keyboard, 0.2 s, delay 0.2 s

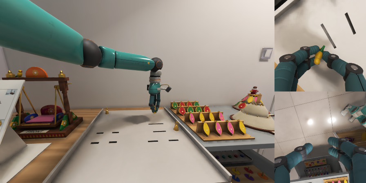R 466 -41 -207, 0 100 2, -100 0 9, 29, tips 0 -24 145, 12 23 146, -12 23 147. L 93 195 479, 1 100 1, -52 1 -85, 2, tips 0 11 145, 12 -10 147, -12 -8 146. Base. Head 46 11. Camera 286, 0 20 98, 100 0 0

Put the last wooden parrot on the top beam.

L> a41 r24 s4 q5 l1 x2
